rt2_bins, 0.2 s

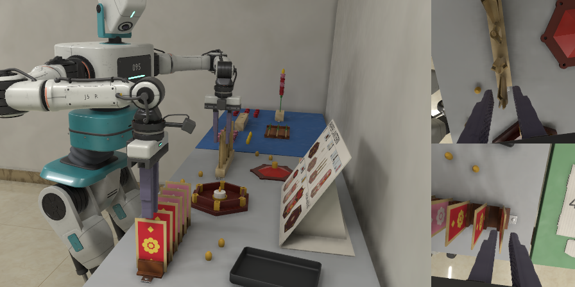R 452 -449 161, 0 0 -100, 18 -98 1, 20. L 379 211 144, 0 1 -100, 98 19 0, 32. Base. Camera 869 -1168 559, -33 90 -28, 93 36 3

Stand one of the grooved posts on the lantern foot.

0 128 128 128 128 128 128 215 128 128 128 128 128 128 254 128 128 128
